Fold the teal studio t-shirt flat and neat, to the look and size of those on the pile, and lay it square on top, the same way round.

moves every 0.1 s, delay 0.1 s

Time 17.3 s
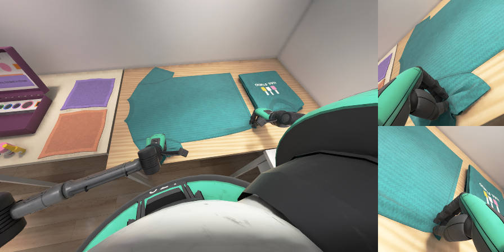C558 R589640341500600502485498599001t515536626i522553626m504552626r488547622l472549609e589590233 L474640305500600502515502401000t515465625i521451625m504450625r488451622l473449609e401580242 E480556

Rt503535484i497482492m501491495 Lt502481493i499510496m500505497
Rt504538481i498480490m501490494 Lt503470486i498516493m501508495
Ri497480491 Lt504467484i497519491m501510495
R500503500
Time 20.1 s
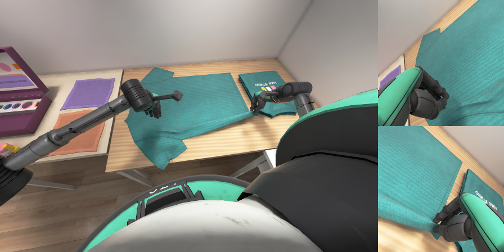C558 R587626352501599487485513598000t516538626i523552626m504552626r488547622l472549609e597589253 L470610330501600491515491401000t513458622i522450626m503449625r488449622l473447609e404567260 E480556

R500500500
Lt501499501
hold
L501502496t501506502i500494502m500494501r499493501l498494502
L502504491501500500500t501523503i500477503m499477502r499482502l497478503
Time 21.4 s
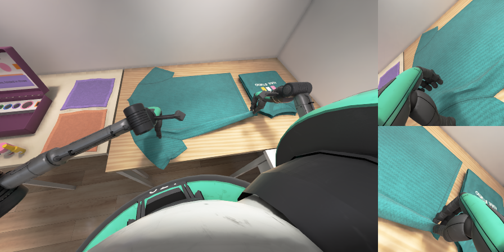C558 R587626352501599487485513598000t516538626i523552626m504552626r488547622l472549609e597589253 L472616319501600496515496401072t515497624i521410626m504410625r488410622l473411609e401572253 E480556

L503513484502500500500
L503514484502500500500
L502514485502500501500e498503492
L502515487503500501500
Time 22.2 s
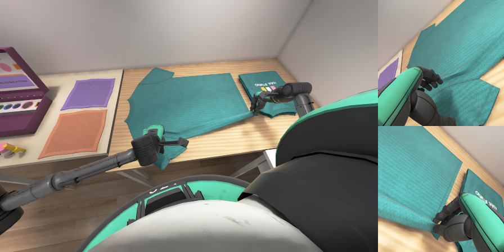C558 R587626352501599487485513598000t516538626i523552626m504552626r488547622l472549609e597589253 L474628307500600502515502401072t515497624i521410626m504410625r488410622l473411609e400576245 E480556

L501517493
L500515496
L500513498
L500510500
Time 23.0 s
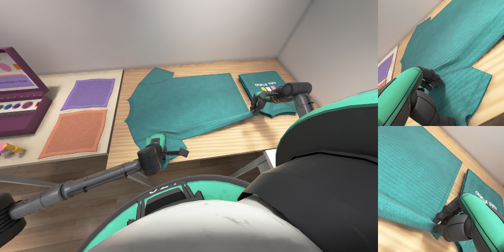C558 R587626352501599487485513598000t516538626i523552626m504552626r488547622l472549609e597589253 L475639304500600502515502401072t515497624i521410626m504410625r488410622l473411609e401579241 E480556

L500504500
L500503500
L500502500
Lt500499500
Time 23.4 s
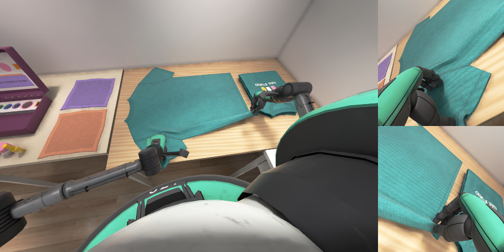C558 R587626352501599487485513598000t516538626i523552626m504552626r488547622l472549609e597589253 L475640304500600502515502401073t515497624i521410626m504410625r488410622l473411609e401579242 E480556

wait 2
L499502501t500495500i500504500m500504500r500503500l500502500
L499502502t500489500i500509500m500510500r500509500l500508500
L499501503t500487500i500511500m500512500r500511500l499509500
L499502503t500487500i500511500m500512500r500511500
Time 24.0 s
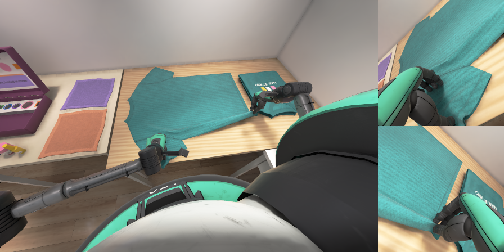C558 R587626352501599487485513598000t516538626i523552626m504552626r488547622l472549609e597589253 L475640304500600501515501401063t514494624i521415626m504415625r488415622l473418611e401579242 E480556

L499502503t501488500i500512500m500512500r500512500l499507499
L499502503t501489500i500512500m500512500r500512499l500510499
L499502503t501489500i500511500m500508500r500508499l500510500
L499502503t501490500i500506500m500506500r500506500l500505500
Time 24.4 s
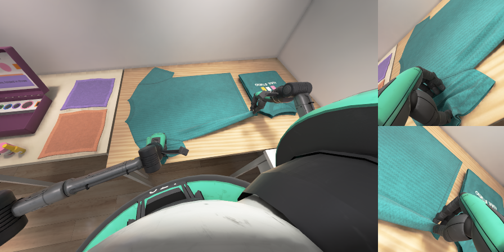C558 R587626352501599487485513598000t516538626i523552626m504552626r488547622l472549609e597589253 L475640306500600502515502401038t515482624i521429626m504430626r488430622l472428609e402579242 E480556

L500502503t501496499i499504499m500502499r500506500l500504500
L500502503t502484496i499510497m500507498r500508500l500506500
L499502503t503474492i499517495m500510497r500507500l500507500
L499501503t503472490i500517494m500510497
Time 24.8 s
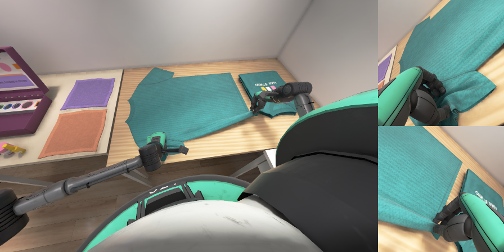C558 R587626352501599487485513598000t516538626i523552626m504552626r488547622l472549609e597589253 L474641307500600502515502401018t516470622i521438624m504436624r488438622l472435609e402579243 E480556

L500500503t502481493i500512496m500508498r500504500l501504500
L500500503t501491497i500508498m500505499r500504500l501504500
L499500503t500497500i499505500m500503501r500504500l500504500
L499500503t499500501i499504500r500504500l500504500
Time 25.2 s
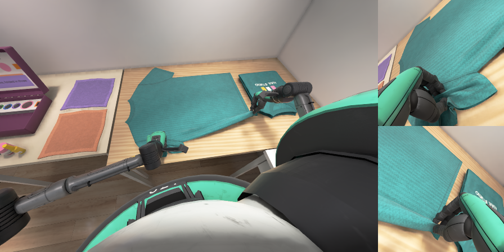C558 R587626352501599487485513598000t516538626i523552626m504552626r488547622l472549609e597589253 L474641308500600502515502401002t517461620i521444623m504443623r488443622l473441609e402579243 E480556

L499500503t499502501r500504500l500504500
L500500503t499502501i500503500r500504500l500504500
Lt499502501i500502500r500503500
Lt499503502i500500501m500500501
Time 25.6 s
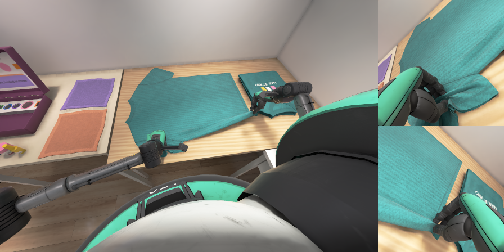C558 R587626352501599487485513598000t516538626i523552626m504552626r488547622l472549609e597589253 L474641309500600502515502401004t516464622i520446624m504444624r488447622l472446609e402579244 E480556

Ll500501500
Lt500502501m500501501r500501500l500501500
Li501501500r500502500l500502500
Lt500497499i500503499m500503499r500503500
Lt501491497i500506498m500504499l500502500
Lt501485495i499509497m500505498
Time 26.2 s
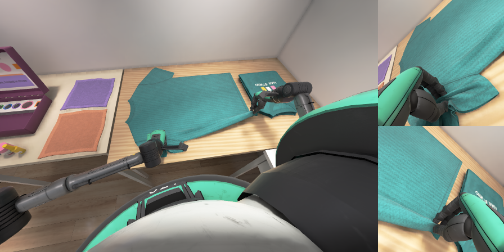C558 R587626352501599487485513598000t516538626i523552626m504552626r488547622l472549609e597589253 L474640309500600502515502401004t516465623i521447625m504446625r487450622l472448609e402579244 E480556

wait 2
Li500509497m501504499r500501500l500501500
L499498500t501486496
L499492501498500500500t501486495m501505498
L499486502497500500500t501485495i499509497m500505498r500501500l501501500
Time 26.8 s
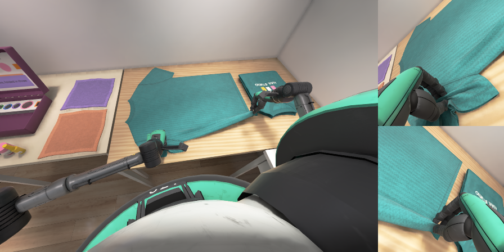C558 R587626352501599487485513598000t516538626i523552626m504552626r488547622l472549609e597589253 L474640309500600502515502401002t516464623i521448625m504447625r487452622l472450609e402579244 E480556

L500483503t501484495i499510497m500505498
L500482504499500500500i499510496m500505498
L499481506498500500500i499511496m500505498e497492508
L499479508t501483494m500506498e498491510
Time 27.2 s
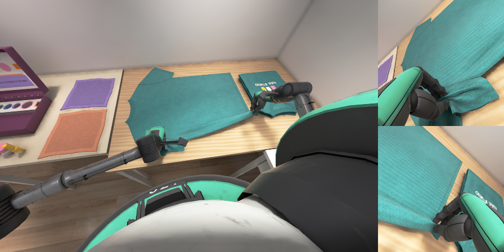C558 R587626352501599487485513598000t516538626i523552626m504552626r488547622l472549609e597589253 L474634310500600499515499401001t516464624i522448626m504448625r487452622l473451609e402578245 E480556

L499479511498500500500e499491510
L498480513i498511496e500492510
L498481515498500499500
L498483516t501482494i498512496
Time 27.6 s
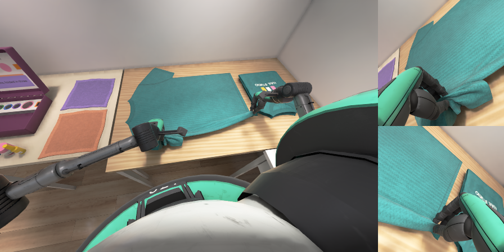C558 R587626352501599487485513598000t516538626i523552626m504552626r488547622l472549609e597589253 L473626315500600497515497401001t516464624i522448626m504449625r487453622l473451609e401574250 E480556

L498483518499500500500m501506498
L497485519499500500500
L497487520498500500500t501481493i499512495
L497489519m500506497
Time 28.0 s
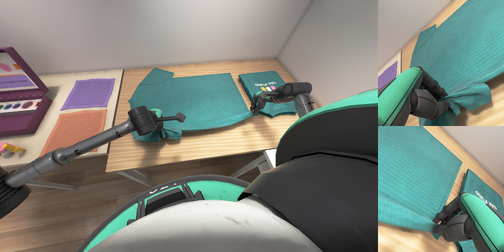C558 R587626352501599487485513598000t516538626i523552626m504552626r488547622l472549609e597589253 L472619322501600494515494401001t516465625i521449626m504450626r487453622l473451609e402572254 E480556

L497491518499500500500t501480493
L497494516
L498495515499500500500
L498497510
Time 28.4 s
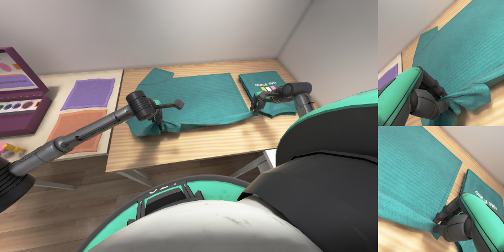C558 R587626352501599487485513598000t516538626i523552626m504552626r488547622l472549609e597589253 L471616329501600492514492401001t516465625i520448626m503450626r487453622l473451609e404570258 E480556

L499498505
hold
hold
hold
hold
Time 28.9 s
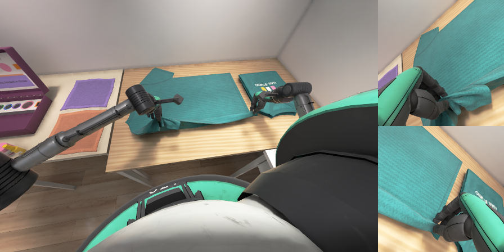C558 R587626352501599487485513598000t516538626i523552626m504552626r488547622l472549609e597589253 L471615332501600492514492401000t516464625i520448626m503450626r487453622l473451609e405569260 E480556

hold
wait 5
R499499503499500499500 L500499505499500499500
R499498505 L499497510
R499498508498500500500 L498497515498500500500
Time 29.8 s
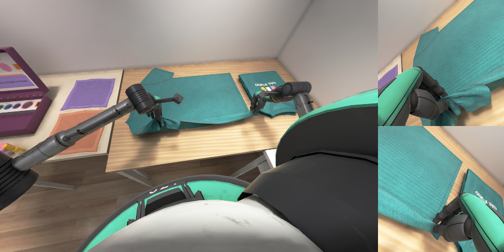C558 R587626353502599487486513598000t516538626i523552626m504552626r488547622l472549609e597589253 L471615333502600491514491401000t516464625i520448626m503450626r487453622l473451609e405569260 E480556

R499499510498500500500 L497498518498500500500e505493511
R498500513498500500500 L497499521498500500500
R498501513497500499500 L496500523498500500500
R498501513 L497502524498500499500
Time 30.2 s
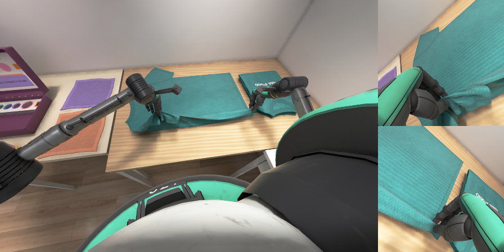C558 R586626357502599484486516598000t516538626i523552626m504552626r488547622l472549609e598588259 L469614341501599488514488402001t516465625i520448626m503450626r487453622l473451609e408567264 E480556

R498502514498500500500 L496504525497500499500
R498503514497500500500 L496506525497500500500
R498505514497500500500 L496508525498500500500
R498506513497500499500 L497512524498500500500
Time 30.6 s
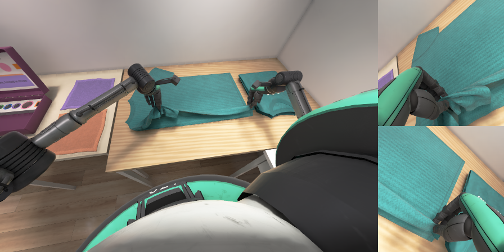C558 R585627363503598479486521597000t516538626i523552626m504552626r488547622l472549609e597587266 L468616351502599483514483402001t516465625i520448626m503450626r487453622l473451609e413565269 E480556

R498507513497500499500 L497514523498500499500
R499508511 L497515521498500499500
R499508510498500500500 L496515518498499500500
R499509509498500499500 L497516516497499500500
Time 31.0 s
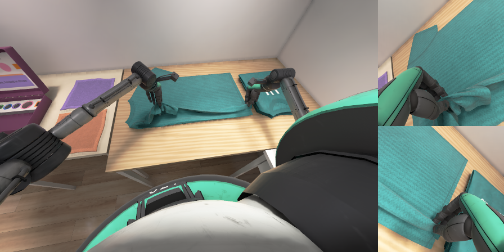C558 R585630368503597476486524596000t516538626i523552626m504552626r488547622l472549609e596586273 L467622360503598480514479403001t516465625i520448626m503450626r487453622l473451609e420565273 E480556

R499509508498500499500 L498516514498500500500
R499509506498500500500 L499517511498500500500
R499508505498500500500 L499516508498500500500
R499507504498500500500 L499514507
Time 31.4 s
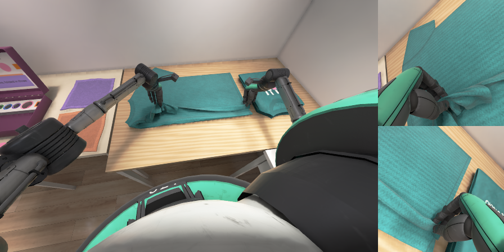C558 R584634371504596472486528595000t516538626i523552626m504552626r488547622l472549609e594586277 L466629365503597476514476404000t516465625i520448626m503450626r487453622l473451609e428564277 E480556

R500506503 L499511505499500499500
R500504501 L499507503
L499503501500500500500
hold
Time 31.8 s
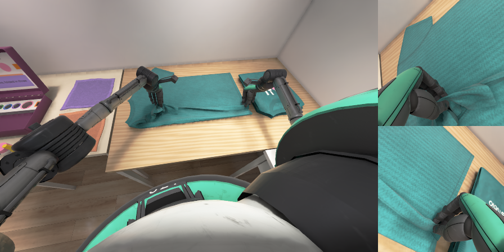C558 R584636372504596471486529595000t516538626i523552626m504552626r488547622l472549609e593586279 L465633367504597474514474405000t516465625i520448626m503450626r487453622l473451609e433564278 E480556

hold
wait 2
R500500500t503532485i496484493m500493496r500502500l499502500 L500501500t501484494i500509496m501503498r500498500l499498500
Rt501513494i498499498m500504499r499511501l498510501 L500502500t500497498i501496500m501491500r499489501l498491501
R500501501t499489499i498516500m500513500r499521502l498523501 L500503500t499513500i501483501m500476502r499478502l498478501
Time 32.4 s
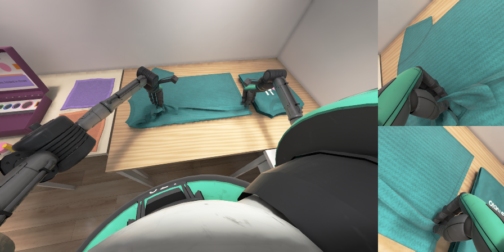C558 R584636372504596471486529595000t516538625i523552626m504552626r488547622l472549609e593586279 L465634367504597475514474404001t516465625i520448626m503450626r487452622l473451609e433564278 E480556

Rt499479500i500521500m501518501r500520500l500524500 L500503500t499519500i500476500m500475500r500473500l500476500
R500500502t499476500i498521499m501515500r501513499l502516499 L500502501t499520501i500478499r501479499
R499500502t500486500i499511499m500512500r501507498l502507499 L500501502t500511500i500488499r501490498l501491499
R499500503501500500500t500496499m500506499r500507499l501504499 L500500502t500504500i500497499l501494499
